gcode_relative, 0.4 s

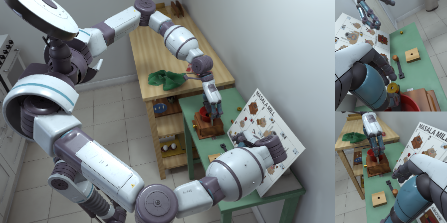R 676 -88 191, -54 19 -82, 34 94 0, 119, tips 21 -14 152, 30 130 154, 6 130 154. L 616 216 154, 0 1 -100, -46 89 1, 28, tips 21 -34 153, 33 -82 155, 9 -82 154. Base. Camera 516 -917 1111, -8 77 -63, 99 2 -11

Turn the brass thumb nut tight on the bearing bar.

T2 G91 G1 X-0.2 Y-1.0 Z0.0 A-0.1 B0.0 C19.6 S28.3
